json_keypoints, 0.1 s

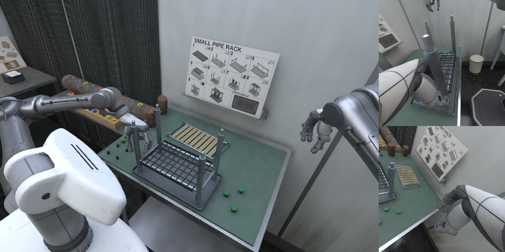R 606 -332 337, -1 0 -100, 88 47 -1, 35, tips 14 25 134, 26 77 136, 6 76 135, -11 43 71. L 443 227 143, -33 -21 -92, -51 86 -1, 34, tips 14 -26 134, 26 -75 135, 7 -76 135, -11 -43 71. Base. Camera -1 -262 745, 69 40 -60, 52 -85 4
{"right": {"points": [607.5, -332.3, 456.8, 582.2, -345.2, 337.0, 630.6, -319.5, 336.5], "thumb": [14.4, 25.4, 134.0], "index": [25.8, 76.6, 135.6], "middle": [6.4, 76.3, 135.1], "ring": [-11.1, 43.3, 71.2]}, "left": {"points": [482.5, 252.6, 253.3, 429.6, 250.5, 142.3, 456.8, 204.5, 143.1], "thumb": [14.5, -25.7, 134.1], "index": [25.5, -75.2, 135.3], "middle": [6.7, -75.6, 135.0], "ring": [-10.6, -43.3, 71.0]}, "base": [0.0, 0.0, 0.000]}

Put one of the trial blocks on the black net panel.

{"right": {"points": [607.6, -332.3, 456.7, 582.2, -345.3, 336.9, 630.8, -319.5, 336.5], "thumb": [14.3, 25.4, 133.9], "index": [25.8, 76.8, 135.6], "middle": [6.3, 76.2, 135.1], "ring": [-11.1, 43.3, 71.1]}, "left": {"points": [482.2, 252.5, 254.6, 429.4, 250.5, 143.6, 456.6, 204.5, 144.3], "thumb": [14.3, -25.8, 134.1], "index": [25.5, -75.3, 135.3], "middle": [6.7, -75.7, 135.0], "ring": [-10.6, -43.4, 71.4]}}
